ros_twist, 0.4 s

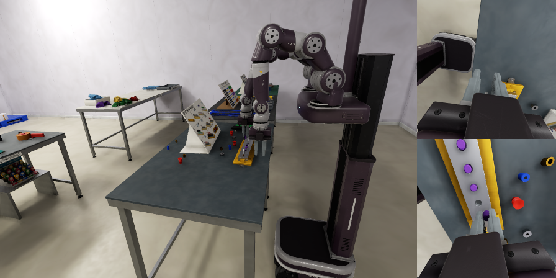R 437 -54 84, 1 -1 -100, 100 -3 1, 12. L 322 262 121, 0 0 -100, 100 0 0, 25. Base. Camera 244 1209 569, 31 -88 -36, -95 -30 -7

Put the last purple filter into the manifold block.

right_twist: {linear: {x: -0.028, y: 0.030, z: -0.042}, angular: {x: -0.01, y: 0.02, z: 0.06}}
right_gripper: {position: 0.000}
left_twist: {linear: {x: 0.001, y: 0.000, z: 0.000}, angular: {x: 0.00, y: 0.00, z: 0.00}}
left_gripper: {position: 0.025}
cmd_vel: {linear: {x: 0.000, y: 0.000}, angular: {z: 0.000}}
